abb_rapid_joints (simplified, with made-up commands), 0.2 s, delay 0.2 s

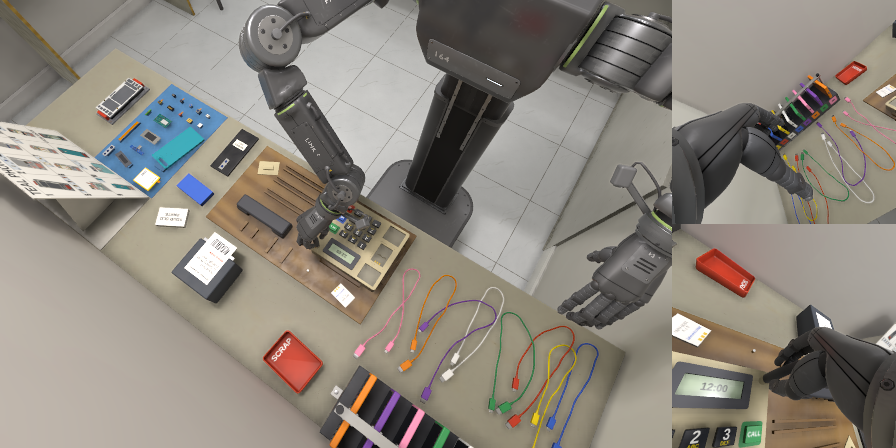R joints 94 19 -133 99 47 -65 126, 530 -108 917, -1 0 -100, 92 -40 -1, 19, tips 12 24 105, 20 54 106, 6 55 106, -8 34 55, -18 33 50. L joints 129 89 -109 131 79 -77 43, 423 333 1207, 0 0 -100, -100 0 0, 81, tips 13 10 103, 18 -89 104, 3 -90 105, -11 -90 102, -24 -88 86. Torso joints 831. Base. Camera 711 111 1738, -28 -23 -93, -58 81 -3
T_ROB_R: MoveAbsJ [93.6,19.2,-132.7,98.9,46.6,-64.6,126.2], v10, fine, tool0;
T_ROB_R: g_MoveTo 18.6;
T_ROB_R: Set_thumb [12.0,23.6,104.8];
T_ROB_R: Set_index [20.1,54.4,105.7];
T_ROB_R: Set_middle [5.6,55.1,105.5];
T_ROB_R: Set_ring [-8.4,33.9,55.3];
T_ROB_R: Set_little [-18.1,33.1,50.1];
T_ROB_L: MoveAbsJ [129.3,88.8,-108.9,131.0,78.9,-77.5,43.3], v10, fine, tool0;
T_ROB_L: g_MoveTo 80.6;
T_ROB_L: Set_thumb [12.6,10.4,103.3];
T_ROB_L: Set_index [17.7,-89.0,104.2];
T_ROB_L: Set_middle [3.4,-89.5,105.2];
T_ROB_L: Set_ring [-10.5,-90.1,102.1];
T_ROB_L: Set_little [-23.7,-87.9,85.7];
Set_torso [830.8];
Set_base [0.0,0.0,0.0];

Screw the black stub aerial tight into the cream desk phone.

T_ROB_R: MoveAbsJ [91.1,35.0,-129.1,100.0,36.1,-29.5,74.1], v400, fine, tool0;
T_ROB_R: Set_thumb [12.1,23.5,104.7];
T_ROB_R: Set_index [20.1,54.3,105.7];
T_ROB_R: Set_middle [5.5,55.3,105.5];
T_ROB_R: Set_ring [-8.4,34.1,54.5];
T_ROB_R: Set_little [-18.1,33.1,49.6];
T_ROB_L: MoveAbsJ [129.3,88.9,-108.9,130.8,79.0,-77.4,43.1], v10, fine, tool0;
Set_base [-0.1,-0.2,0.0];
